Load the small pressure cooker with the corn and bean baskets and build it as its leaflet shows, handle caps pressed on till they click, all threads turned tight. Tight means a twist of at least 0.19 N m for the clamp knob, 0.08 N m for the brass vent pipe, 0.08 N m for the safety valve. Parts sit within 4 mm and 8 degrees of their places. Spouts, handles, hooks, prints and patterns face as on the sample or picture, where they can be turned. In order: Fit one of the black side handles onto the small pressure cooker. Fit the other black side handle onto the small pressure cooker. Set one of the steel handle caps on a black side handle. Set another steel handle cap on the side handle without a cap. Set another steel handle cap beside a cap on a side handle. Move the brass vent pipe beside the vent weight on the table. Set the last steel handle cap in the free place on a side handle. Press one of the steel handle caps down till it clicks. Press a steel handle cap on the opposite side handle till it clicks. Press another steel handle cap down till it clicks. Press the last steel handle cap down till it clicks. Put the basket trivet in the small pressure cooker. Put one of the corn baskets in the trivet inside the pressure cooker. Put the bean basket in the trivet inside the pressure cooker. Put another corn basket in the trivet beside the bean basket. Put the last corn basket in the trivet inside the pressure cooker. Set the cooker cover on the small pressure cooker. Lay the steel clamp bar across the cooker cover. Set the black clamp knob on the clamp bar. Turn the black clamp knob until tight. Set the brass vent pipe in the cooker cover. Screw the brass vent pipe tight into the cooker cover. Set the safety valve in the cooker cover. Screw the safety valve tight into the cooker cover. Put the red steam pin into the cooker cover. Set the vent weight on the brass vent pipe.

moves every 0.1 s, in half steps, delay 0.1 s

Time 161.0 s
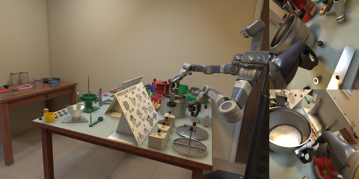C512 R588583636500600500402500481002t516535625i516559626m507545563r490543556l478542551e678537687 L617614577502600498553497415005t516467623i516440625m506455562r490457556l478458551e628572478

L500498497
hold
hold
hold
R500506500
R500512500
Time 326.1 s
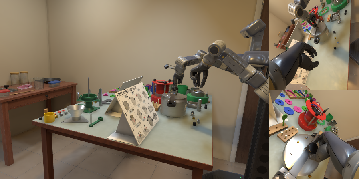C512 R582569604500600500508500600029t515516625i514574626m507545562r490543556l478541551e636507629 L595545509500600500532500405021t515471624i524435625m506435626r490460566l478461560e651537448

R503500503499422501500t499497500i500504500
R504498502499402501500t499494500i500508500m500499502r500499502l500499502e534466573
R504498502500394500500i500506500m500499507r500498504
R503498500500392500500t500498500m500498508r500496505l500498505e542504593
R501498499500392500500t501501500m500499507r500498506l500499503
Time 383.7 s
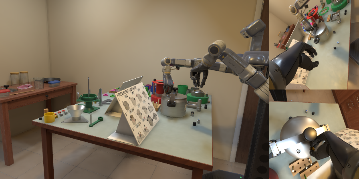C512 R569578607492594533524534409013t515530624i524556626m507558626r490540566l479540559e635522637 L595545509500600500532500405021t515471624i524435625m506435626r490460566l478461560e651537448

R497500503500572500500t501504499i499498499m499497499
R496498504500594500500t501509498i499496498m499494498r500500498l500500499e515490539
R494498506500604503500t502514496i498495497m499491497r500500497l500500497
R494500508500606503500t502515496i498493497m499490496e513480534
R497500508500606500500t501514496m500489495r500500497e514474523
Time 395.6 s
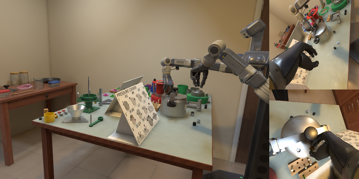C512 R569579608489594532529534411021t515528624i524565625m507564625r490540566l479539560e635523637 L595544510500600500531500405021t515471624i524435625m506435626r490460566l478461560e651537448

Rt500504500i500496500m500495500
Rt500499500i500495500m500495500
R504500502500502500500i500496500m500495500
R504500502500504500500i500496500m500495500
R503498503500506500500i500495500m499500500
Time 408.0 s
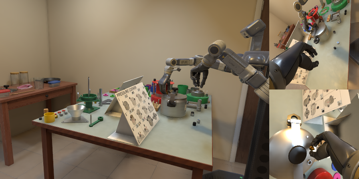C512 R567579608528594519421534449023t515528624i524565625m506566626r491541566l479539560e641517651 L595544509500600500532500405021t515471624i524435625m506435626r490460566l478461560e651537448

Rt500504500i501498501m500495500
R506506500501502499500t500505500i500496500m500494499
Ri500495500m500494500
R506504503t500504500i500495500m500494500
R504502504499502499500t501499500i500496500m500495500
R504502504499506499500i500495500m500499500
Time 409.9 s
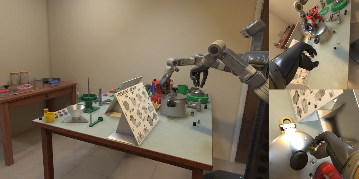C512 R568579608532594511411534469011t515532624i524557626m506559626r490541562l478539556e641515651 L595545509500600500532500405021t515471624i524435625m506435626r490460566l478461560e651537448

R504502502500480500500t500495500i500505500m500505500
R504502499500462500500t500495500i500509500m500508500r500500501l501500501e497508494
R506502497500442500500t500497500i500511500m500509500r500500502l501500502
R507500496499426501500i500511500
R509502497490420507500i500510501m500507501r500500502l500500502
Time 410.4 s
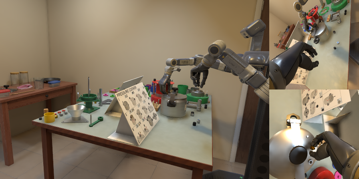C512 R568579609528594520423535446022t515527624i523563624m506565624r490541564l479539558e641517650 L595544510500600500531500405021t515471624i524435625m506435626r490460566l478461560e651537448

R511504500481418512500e502536517
R511506506470416515500e505540517
R511506509463420510500i501505502m500502501
R508508509467434506500i501503502
R504506504474450502500m500500501
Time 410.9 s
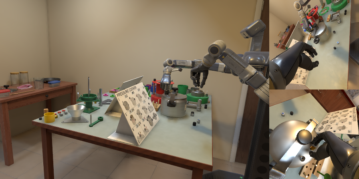C512 R569579609503599512481512403029t515527624i523571625m506570625r490541565l479539559e641527653 L595545510500600500531500405021t515471624i524435625m506435626r490460566l478461560e651538448

R504506502486470500500i501500501m500498500
Ri501499500m500497500
Ri501499500m500497500
Rt500501500i501498500m500499500
Rt501506499i500495499m500497499l500500499
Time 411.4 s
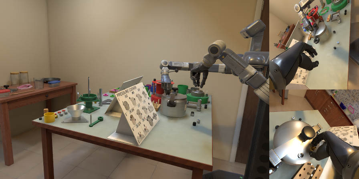C512 R569580609501600500505500400027t515527624i524570626m506568626r490541565l479539559e639530647 L595545509500600500532500405021t515471624i524435625m506435626r490460566l478461560e651537448

Rt501514497i499491498m500494498r500500497l500500498
Rt502522493i498486496m500490496l501500497
Rt502522492i498488496m500490496
Rt502519493i499492498m500492497r500500497l501501497
hold
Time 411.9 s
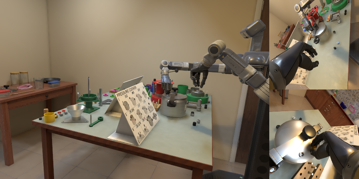C512 R569580610501600500504500400010t516536622i523559623m506562623r490541563l479539557e639530647 L595544510500600500531500405021t515471624i524435625m506435626r490460566l478461560e651537448

Ri499493498m499491497r500500497l500500498
Rt502518493r499500497l500500498
R503500497499500501500l500500498
Rr500501497l500501498
hold
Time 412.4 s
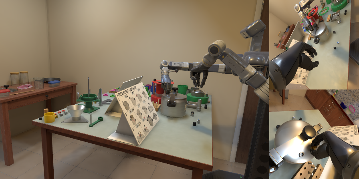C512 R569580609501600500504500400010t516535623i523559624m506561624r490540559l479540553e639530648 L595544510500600500532500405021t515471624i524435625m506435626r490460566l478461560e651538448

hold
R503500497500520500500t501519493r499501499l500501499
R503500497500540500500
R504500499499546501500e535500560
R504500499499546501500
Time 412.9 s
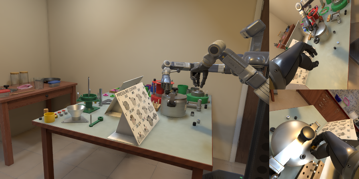C512 R569580609501600501485501401010t515536623i523559624m505561624r490542556l478541551e642531654 L595544509500600500532500405021t515471624i524435625m506435626r490460566l478461560e651538448

R503500500499546501500
R503500500500544500500t502520493i499492498m500489496r500501499
R504500502500544500500e525484532
R504500502500546500500
R503500503500546500500
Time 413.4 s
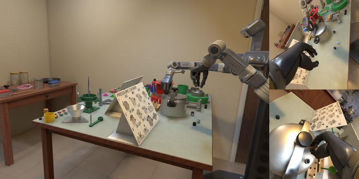C512 R569580609501600500445500417009t515536623i523558624m506562625r490543556l478541551e650529666 L595545509500600500532500405021t515471624i524435625m506435626r490460566l478461560e651537448

R503502503500542500500
R503502503500526500500
Re500490500
hold
hold
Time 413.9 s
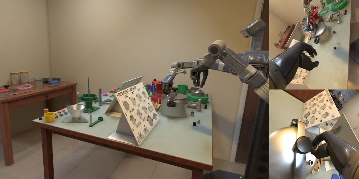C512 R569580609501600500426500433009t515537623i523559624m506562625r490543556l478541551e653523669 L595544509500600500532500405021t515471624i524435625m506435626r490460566l478461560e651537448

Rt502514495i499494498m500491496
Rt501505499i500498500m500497499
Rt500499500i500501500m500501500
Rt500498500i500502500m500502500
Rt500497500i500503500m500503500
Rt500496500i500504500m500504500
hold
Rt500496500i500504500m500503500
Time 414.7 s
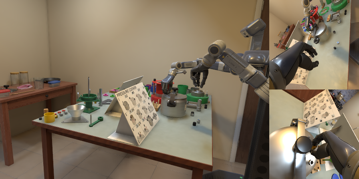C512 R569580609501600500426500433014t515534623i524561625m506565625r490543556l478541551e653523669 L595544509500600500532500405021t515471624i524435625m506435626r490460566l478461560e651537448

Rt500496500
Ri500503500m500502500
Rm500502501
Rt500498501
Rt500496501i500504501r500498510l501498508
R503500503500496500500t500502500i500500501m501500500r500498509l501498507
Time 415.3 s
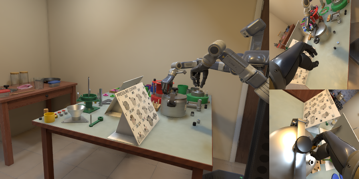C512 R569580609501600500426500433021t515531623i524565624m506568624r490543556l478541551e653523669 L595544509500600500532500405021t515471624i524435625m506435626r490460566l478461560e651537448

R501500501500474500500t501507499i499497500m500497499r500499505l501499504
R501500501501450501500t501509498i499496499m500496499r500500497l500500498
R500500500501426501500t500495501i500501500m500499501r500500502l500500502e463558455
R500500500500414500500t499491502i501503501r500500502l500500502
R501500499499442499500t498490502i501504501r500500502l500500502e462526443
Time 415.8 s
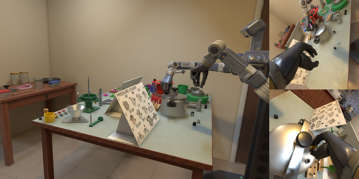C512 R569580609500600501454501411015t517534623i523564624m506565624r490541562l478539556e649531664 L595545510499600500532500405021t515471624i524435625m506435626r490460566l478461560e651537448

Rt499493501i501504501r500500502l500500501
Rt499495501m500501500
Rt499496501
Rt499497501
hold
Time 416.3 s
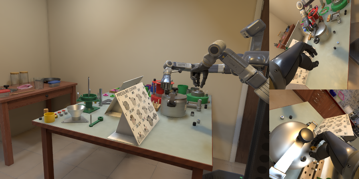C512 R569580609500600500477500403027t515526625i524568625m506567625r490540566l478539559e644534658 L595544509500600500532500405021t515471624i524435625m506435626r490460566l478461560e651537448

R501500501i500499500l501500500
Rt499498500i500498500
R503500503
Rt499500500
hold
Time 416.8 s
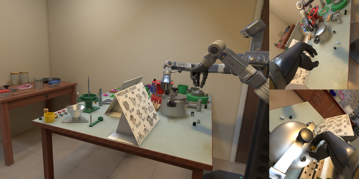C512 R569580609500600501477501403027t515525625i524567626m506567625r490540566l479539559e644534657 L595545509500600500532500405021t515471624i524435625m506435626r490460566l478461560e651537448

R503500503499496501500
R503500503499482501500t500501500
R500500503500468500500
R500500503500464500500
R501500501499468501500
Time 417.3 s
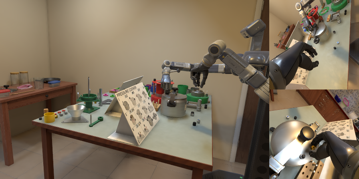C512 R568580609500600500493500400026t515526625i524567626m506567625r490540566l479539559e642534653 L595544510499600500532500405021t515471624i524435625m506435626r490460566l478461560e651537448

R501500501499482501500
Rt499500499
hold
Rt498500499
Rt499500500
Ri500498500m500499500
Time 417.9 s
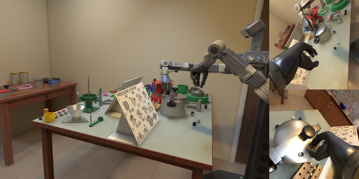C512 R568580609500600500505500400025t514527624i524567625m506567625r490540566l479539559e639532647 L595544510500600500532500405021t515471624i524435625m506435626r490460566l478461560e651537448

Rt501503501i500495500m500495500
Rt501504500i500494500
Rt501504500i500494500m500495500
Rt500505500i500494500m500495500
Rt500504500i499499500m500495500
Rt500504500m500500499
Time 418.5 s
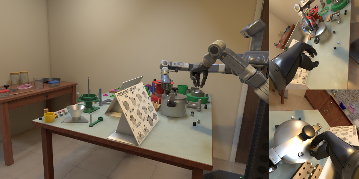C512 R568580609500600500505500400016t515531624i524561626m506561625r490540566l479539559e638532647 L595544509500600500532500405021t515471624i524435625m506435626r490460566l478461560e651537448

Rt500502499i499496499m500498499
Rt501511496i499491497m500494497r500500498l500500499
R504500502t502519493i498486495m499489495r500500497l500500497
Rt503523491i497485494m499487494
Rt502518494i498489496m499490496r500500497
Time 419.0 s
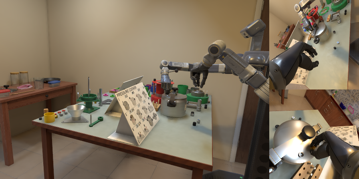C512 R568580609500600500504500400010t515534624i524558625m506560625r490540564l479539558e639533647 L595545509500600500532500405021t515471624i524435625m506435626r490460566l478461560e651537448

Rt501514495i498491497m500492497r500500497l501501498
Rt501516495i498490497m500491497l501501498
Rt501514495m500492497r500500497l501501498
Rt501516494m500491496l500500498
Rt501519493i498488496m500490495r500501497l500500498
Rt501521492i498487495m500488494l500500498
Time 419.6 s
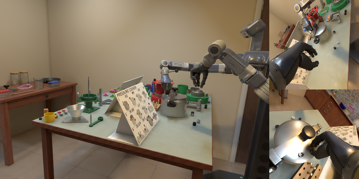C512 R568580609500600500504500400010t515534624i524558626m506559625r490540560l479540554e639533647 L595544509500600500532500405021t515471624i524435625m506435626r490460566l478461560e651537448

Rr500501498l500501498
Rr500501498
R503500503500512500500t502521492
R503500503500530500500
R504500502500542500500r499501499l500501499e531508556
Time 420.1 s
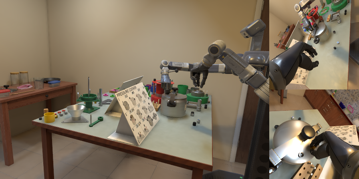C512 R568580609500600500498500400009t514534623i525557625m506559625r490542557l478541552e641534652 L595545509500600500532500405021t515471624i524435625m506435626r490460566l478461560e651537448

R504500502499546501500
R503498503499546501500
R503498503500546500500
R503498500500546500500t506521492r500501500e523490533
R503498500500546500500
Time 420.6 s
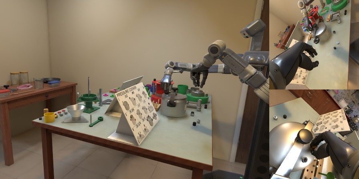C512 R569580609500600500460500408009t512534623i525556625m506560625r490543556l478542551e648535663 L595544510500600500532500405021t515471624i524435625m506435626r490460566l478461560e651537448

R501498501500546500500
R504498502499544501500t509521492
R504498502499532501500
Rt511521492
hold
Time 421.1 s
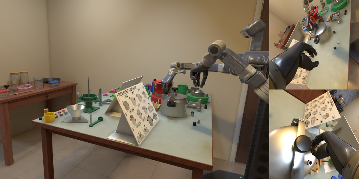C512 R569580609499600500428499431008t510535623i525556625m506559625r490543556l478542551e653531669 L595545509500600500532500405021t515471624i524435625m506435626r490460566l478461560e651537448

hold
Rt508514495i497493497m499492496
Rt502503499i499498499m500498499
Rt500499500i500501500m500501500
Rt500498500i501502500m500502500
Rt501497500i500504500m500503500
Rt501495500i500507500m500505500r500499501l500499501
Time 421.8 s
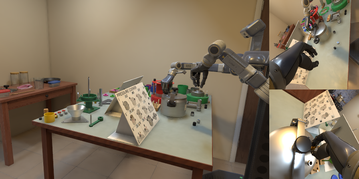C512 R569580609499600500427499431013t509532623i525558625m506562625r490543556l478542551e653531669 L595544509500600500532500405021t515471624i524435625m506435626r490460566l478461560e651537448

Rt503494501i500510500m500505500r500498503l500498503
Rt504496501i499507500r500497505l501498505
Ri499503500r500498506l501497504
Rr500500504l501499505
Rt502500500r500500502
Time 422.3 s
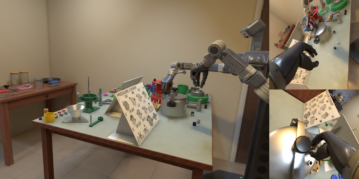C512 R569580609499600500427499431025t513527624i524567625m506567625r490540561l478540555e653531669 L595545509500600500532500405021t515471624i524435625m506435626r490460566l478461560e651537448

Rr500500502l500501503
Rr500500502l500500502
Rr500500502
Rr500500502
R501500501500494500500
R501500501500470500500
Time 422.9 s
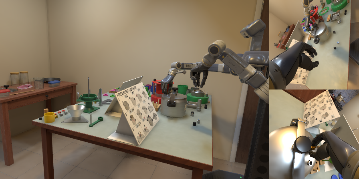C512 R569580609499600500427499431025t515527624i524567625m506567625r490540565l478539559e653531669 L595545509500600500532500405021t515471624i524435625m506435626r490460566l478461560e651537448

R501498501500446500500
R501498501500426500500
R501500501500412500500
R503500500500418500500
R503500500501436501500
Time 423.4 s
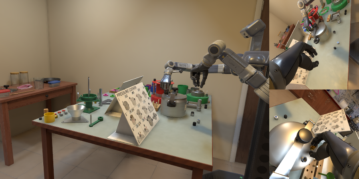C512 R568580610500600500474500403025t515527624i524567625m506567625r490540566l478539560e645535658 L595544510500600500532500405021t515471624i524435625m506435626r490460566l478461560e651537448

R503500503501462501500
hold
hold
Rt499500501
hold
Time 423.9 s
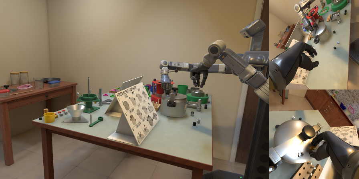C512 R568580609500600500505500400025t515527624i524567625m506567625r490540566l478539560e638533646 L595545509500600500532500405021t515471624i524435625m506435626r490460566l478461560e651537448

Rt499499501
R503500500t499505500i500496500m500495500
hold
Rt500506499i500496500m500495500
Rt500506500i500496500m500495500
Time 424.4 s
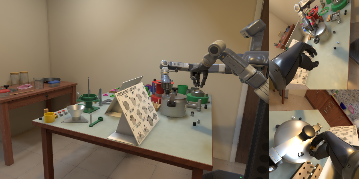C512 R568580610500600500505500400017t515531625i524563625m506563625r490540566l478539560e638533646 L595544509500600500532500405021t515471624i524435625m506435626r490460566l478461560e651537448

Ri500496500m500495500
Rt500499500i500496500m500499500
Rt500505498i499499499m500498498
Rt501515495i499495498m500494497r500500498l501500498
Rt503524491i498492497m499490495r500500497
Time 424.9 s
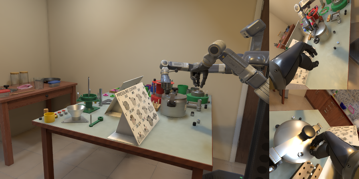C512 R568580610500600500505500400012t515533624i524561625m506560625r490540565l478539559e638533646 L595545509500600500532500405021t515471624i524435625m506435626r490460566l478461560e651537448

Rt503525490i498489496m499489495l501501497
Rm499488495r500500497
Rr500500497l501500498
Rl500500498
Rr500500497l500500498
hold
Rr500501497l500501498
